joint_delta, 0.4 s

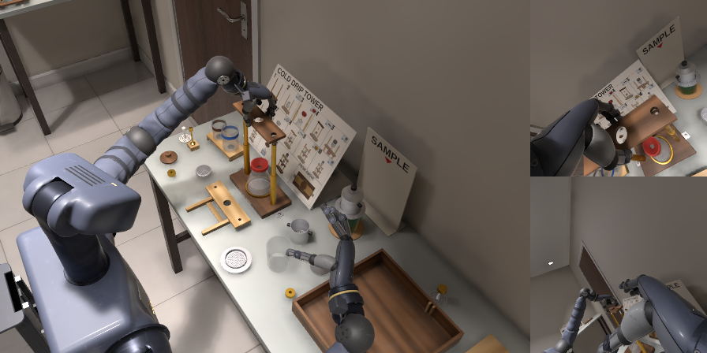R joints 28 31 -5 116 108 -50 28, 470 -98 417, -24 97 -5, 87 24 43, 96, tips 15 -12 123, 21 106 124, 4 106 125, -13 107 122, -28 104 102. L joints 64 46 -26 89 50 -98 18, 620 367 318, 0 0 -100, -100 -3 0, 50, tips 15 -14 124, 24 -79 125, 6 -79 125, -10 -42 56, -22 -41 51. Torso joints 677. Base. Camera 70 -591 1251, 35 59 -73, 86 -51 0

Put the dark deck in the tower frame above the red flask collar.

L488502501503498510501485t503468492i498517497m500516496r499500501l500500500 B500500500
